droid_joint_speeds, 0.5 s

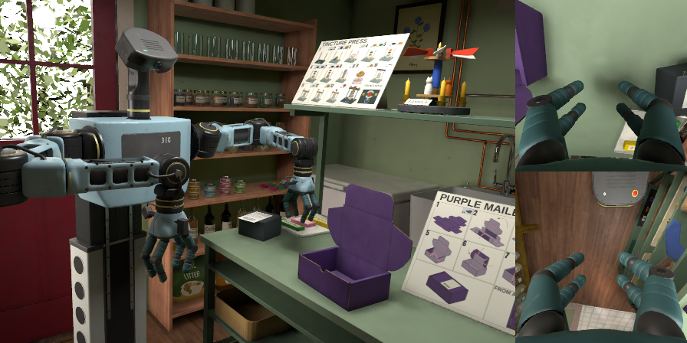R joints 89 53 -90 126 88 -90 -16, 374 -152 131, 0 0 -100, 0 100 0, 45, tips 18 -31 132, 19 31 131, -19 31 131, -19 -31 131. L joints 68 98 -70 124 91 -86 16, 352 400 134, 0 -1 -100, -98 18 0, 46, tips 19 31 131, 19 -31 131, -19 -31 131, -19 31 131. Torso joints 732. Base. Camera 1052 -709 518, -61 77 -18, 78 63 4

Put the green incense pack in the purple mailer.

[0.00, 0.00, 0.00, -0.01, 0.00, 0.00, 0.00, 0.60, 0.000, 0.000, 0.000, 0.000, 0.000, 0.000, 0.000, 0.000, 0.000, 0.000, 0.000, 0.000, 0.07, 0.69, -0.39, -0.18, 0.11, 0.29, 0.58, 0.58, 0.000, 0.000, 0.000, 0.000, 0.000, 0.000, 0.000, 0.000, 0.000, 0.000, 0.000, 0.000, 0.002, 0.000, 0.000, 0.000]
